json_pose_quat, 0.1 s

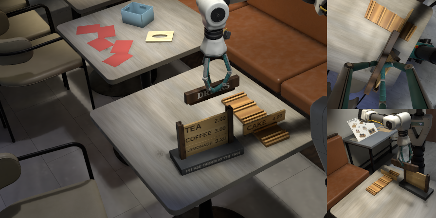R 533 34 986, 2 4 -100, -95 32 0, 9, tips 0 -19 199, 7 5 196, 0 5 198. Camera -511 1035 2005, 64 -48 -60, -65 -75 -9
{"arm": {"position": [0.533, 0.034, 0.986], "rotation": [0.021, -0.585, 0.811, 0.013], "gripper": 0.009, "thumb": [0.000, -0.019, 0.199], "index": [0.007, 0.005, 0.196], "middle": [0.000, 0.005, 0.198]}}

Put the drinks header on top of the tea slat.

{"arm": {"position": [0.503, 0.093, 0.992], "rotation": [0.024, -0.583, 0.812, 0.016], "gripper": 0.028, "thumb": [0.000, 0.010, 0.188], "index": [-0.018, -0.010, 0.183], "middle": [0.022, -0.023, 0.181]}}
